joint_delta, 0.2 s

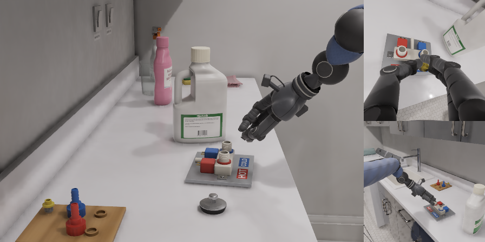R joints 151 54 -131 135 -76 -16 -119, 702 -387 112, 69 -22 -69, 5 -94 35, 2, tips 0 -15 176, 15 -1 175, -15 19 178. Torso joints 494. Base. Camera 506 693 469, 31 -90 -29, -94 -33 0

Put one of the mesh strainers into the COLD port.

R471471489494496402492498t500506497i500499500m500490496 B500500500
